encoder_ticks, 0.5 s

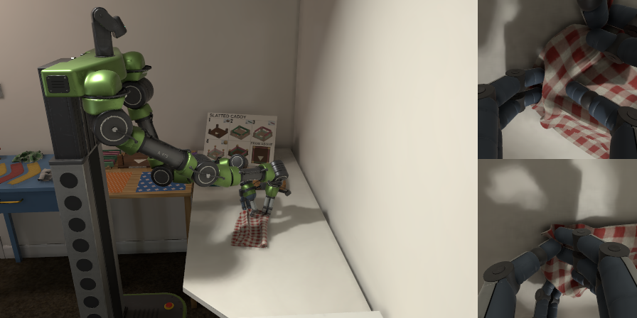R joints -25 48 36 37 -73 120, 627 109 21, -21 -3 -98, -15 -99 7, 0, tips 0 -5 143, 12 6 146, -12 5 146. L joints -8 8 98 29 -81 121, 555 111 15, 9 7 -99, 39 -92 -3, 21, tips 0 17 141, 12 -20 144, -12 -21 144. Torso joints 583. Base. Camera 427 -1431 914, 5 92 -38, 100 -5 0
1767,2592,2455,2472,1212,3414,0,0,-5,143,12,6,146,-12,5,146,1954,2141,3167,2381,1124,3422,21,0,17,141,12,-20,144,-12,-21,144,583,0,0,2048

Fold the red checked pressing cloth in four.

1767,2593,2452,2472,1213,3413,0,0,4,139,12,-2,142,-12,-4,142,1945,2149,3150,2370,1127,3427,12,0,15,143,12,-16,145,-12,-17,145,583,0,0,2048
